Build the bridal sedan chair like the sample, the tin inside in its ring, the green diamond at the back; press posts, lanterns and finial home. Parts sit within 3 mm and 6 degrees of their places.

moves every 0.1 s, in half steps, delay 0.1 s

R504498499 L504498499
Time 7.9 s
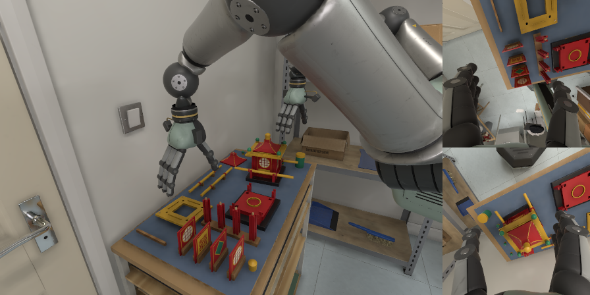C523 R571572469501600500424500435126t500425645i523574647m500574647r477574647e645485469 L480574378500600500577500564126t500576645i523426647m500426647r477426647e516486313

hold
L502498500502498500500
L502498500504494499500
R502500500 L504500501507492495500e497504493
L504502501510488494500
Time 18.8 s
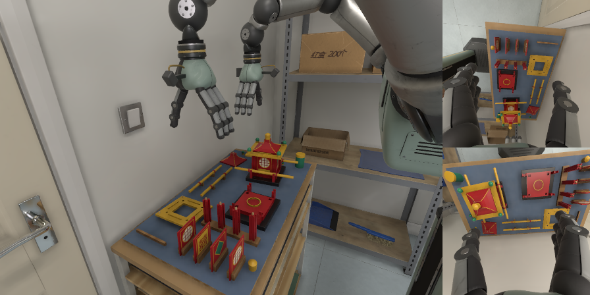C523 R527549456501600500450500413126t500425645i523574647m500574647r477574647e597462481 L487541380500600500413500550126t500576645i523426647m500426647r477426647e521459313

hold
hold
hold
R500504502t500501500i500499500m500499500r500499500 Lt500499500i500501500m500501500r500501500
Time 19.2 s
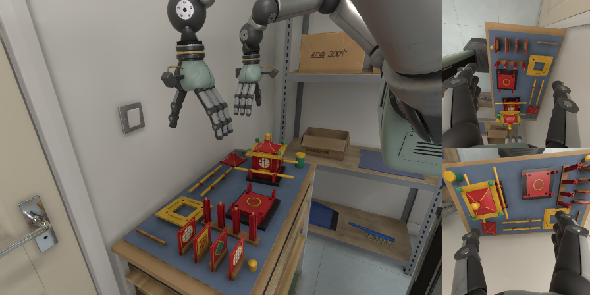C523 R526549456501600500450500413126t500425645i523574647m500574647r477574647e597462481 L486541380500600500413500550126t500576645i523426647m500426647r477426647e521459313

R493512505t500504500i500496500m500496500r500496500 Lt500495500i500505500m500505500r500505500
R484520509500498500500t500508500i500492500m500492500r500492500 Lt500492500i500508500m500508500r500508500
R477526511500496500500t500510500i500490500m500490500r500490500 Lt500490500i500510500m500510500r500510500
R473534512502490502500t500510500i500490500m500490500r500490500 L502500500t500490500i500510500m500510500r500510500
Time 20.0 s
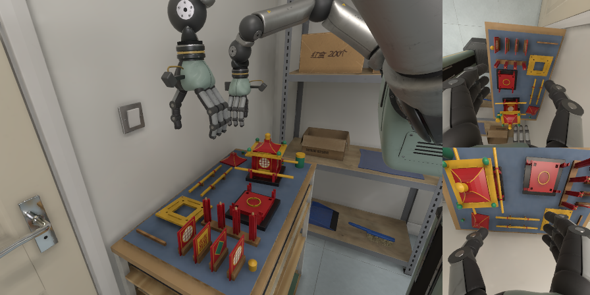C523 R516562461500600501466501406097t500440645i523554646m500554646r477554646e588468479 L486541380500600500413500550097t500560646i523445647m500445647r477445647e521459313

R471544512503458505500t500507500i500489500m500489500r500489500 Lt500493500i500511500m500511500r500511500
R473544512505458505500t500509500i500489500m500489500r500489500 Lt500492499i500511500m500511500r500511500
R473544512505458505500t500509500i500488500m500488500r500488500e472532496 Lt500491499i500512500m500512500r500512500
R473544512505458505500t500510500i500488500m500488500r500488500e474534498 Lt500491500i500512500m500512500r500512500
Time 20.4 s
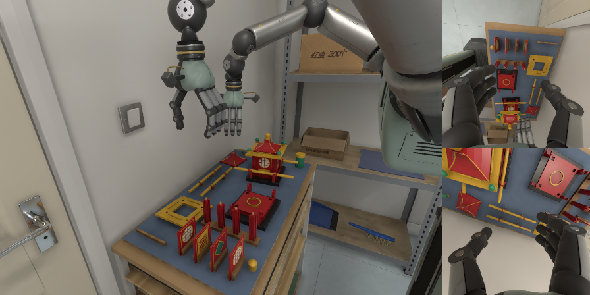C523 R509572463497600503498503400076t500448645i523541647m500541647r477541647e583473478 L486541380500600500413500550077t500552645i523458647m500458647r477458647e521459313

R475546513505460503500t500510500i500488500m500488500r500488500e473538500 Lt500490500i500505500m500505500r500505500
R475548513505460503500t500510500i500495500m500495500r500495500e473542500 Lt500490500i500505500m500505500r500505500
R477548511505458503500t500509500i500495500m500495500r500495500e475546502 Lt500490500i500504500m500504500r500504500
R477548509505458503500t500510500e477546503 Lt500490500
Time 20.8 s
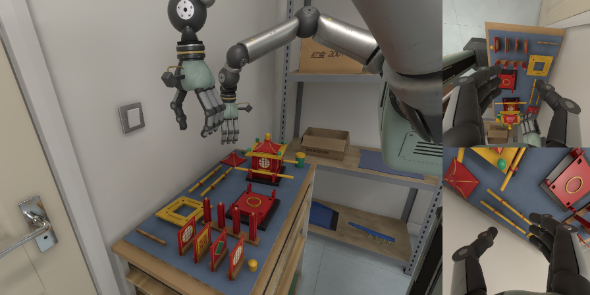C523 R503581465494600504525506403056t500457645i523530647m500530647r477530647e578481478 L486541380500600500413500550060t500543645i523466647m500466647r477466647e521459313

R479548510505458503500t500511500e477546501 Lt500497499i500503499m500503499r500503499
R481550510507460504500t500507498i500496499m500496499r500496499e478546499 Lt500487497i500508498m500508498r500508498
R482550508508460502500t500501499i500499500m500499500r500499500e478548497 Lt500498500i500500499m500500499r500500499
R482550508508460502500t500502500e480548497 Lt500497500i500501500m500501500r500501500
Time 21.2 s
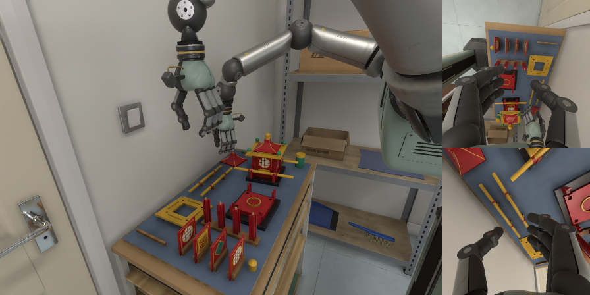C523 R497594468490599506557511418041t500468645i523527646m500527646r477527646e573490478 L486541380500600500413500550042t500532644i523473646m500473646r477473646e521459313

R484552509508458502500t500507499i500498500m500498500r500498500e482550498 Lt500501501i500496501m500496501r500496501
R486554507508460502500t500517496i500492498m500492498r500492498e484548496
R488556506508464502500t500501500i500501500m500501500r500501500e483546492
R490558506506472501500e485554494
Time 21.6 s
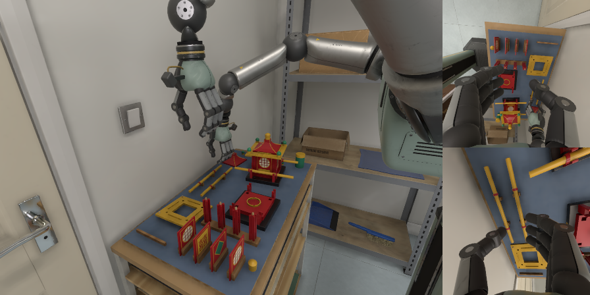C523 R493606469487599508579515440029t500477643i523523646m500523646r477523646e570500478 L486542380500600500413500550045t500532645i523470646m500470646r477470646e521459313

R493556505503482503500t500494502e487552495
R497550503502490502500e489542493
R500538502502496500500e492532492
R502526500
